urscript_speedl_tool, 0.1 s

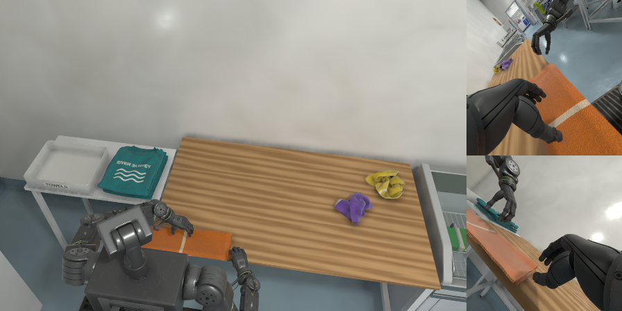R 47 1589 894, -25 71 65, -17 -70 70, 22, tips 13 22 104, 18 57 105, 3 57 105, -10 57 102, -24 59 92. L -192 1573 997, 2 100 0, -100 2 9, 66, tips 13 0 105, 18 -78 106, 3 -78 106, -10 -79 103, -23 -79 90. Base. Camera 1651, 2 72 69, 100 -3 0

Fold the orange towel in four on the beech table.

speedl(in_tool([0.000, 0.000, 0.000, 0.00, 0.00, 0.00]), a=5) # right
rq_move(184) # right
set_thumb([0.000, 0.000, 0.000]) # right
set_index([0.000, 0.000, 0.000]) # right
set_middle([0.000, 0.000, 0.000]) # right
set_ring([0.000, 0.000, 0.000]) # right
set_little([0.000, 0.000, 0.000]) # right
speedl(in_tool([-0.002, -0.012, 0.087, -0.05, 0.04, 0.12]), a=5) # left
rq_move(48) # left
set_thumb([0.000, 0.000, 0.000]) # left
set_index([0.000, 0.000, 0.000]) # left
set_middle([0.000, 0.000, 0.000]) # left
set_ring([0.000, 0.000, 0.000]) # left
set_little([0.000, 0.000, 0.000]) # left
set_base([0.000, 0.000, 0.00])
